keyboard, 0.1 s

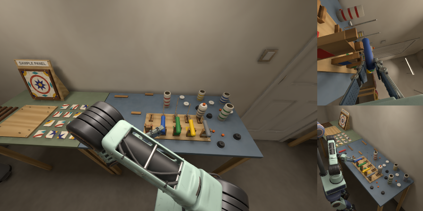R 10 548 329, 85 -2 53, -3 -100 1, 27. Base. Camera 675, 0 72 70, 100 0 0

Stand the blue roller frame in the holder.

> f3 x11
